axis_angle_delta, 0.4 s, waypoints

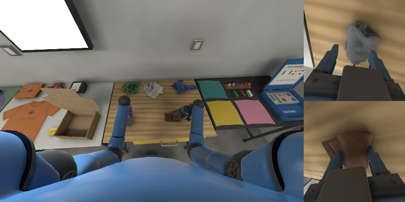R 493 -237 833, 6 41 -91, -13 -90 -41, 58. L 460 214 887, -1 18 -98, 3 -98 -18, 72. Base. Head 0 56. Camera 101 0 1642, 56 0 -83, 0 -100 0

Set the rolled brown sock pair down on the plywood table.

right position: 0.0 0.3 0.1; gripper: 5.1
left rotation: 0.73 0.47 0.50 0.1
base: 0.0 0.0 0.0
